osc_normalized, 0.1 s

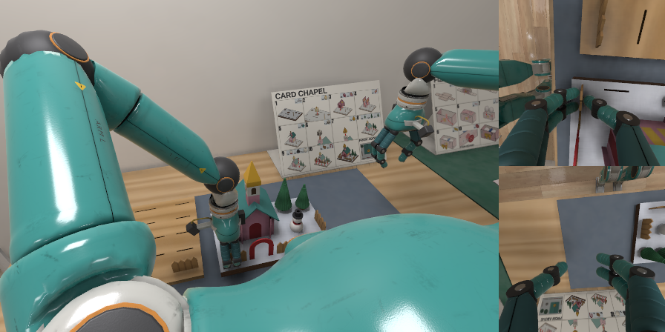R 426 -336 1021, 0 0 -100, 3 100 0, 42, tips 0 -30 145, 12 29 147, -12 29 147. L 345 119 876, -4 1 -100, 100 2 -4, 5, tips 0 11 145, 12 -11 146, -12 -12 146. Base. Camera -69 156 1429, 80 -18 -58, -24 -97 -3

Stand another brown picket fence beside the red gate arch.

[0.000, 0.000, 0.000, 0.000, 0.000, 0.000, 0.34, 0.000, 0.000, 0.000, 0.000, 0.000, 0.000, 0.000, 0.000, 0.000, 0.000, 0.000, 0.000, 0.000, 0.000, 0.000, 0.76, 0.000, 0.000, 0.000, 0.000, 0.000, 0.000, 0.000, 0.000, 0.000, 0.000, 0.000, 0.000]
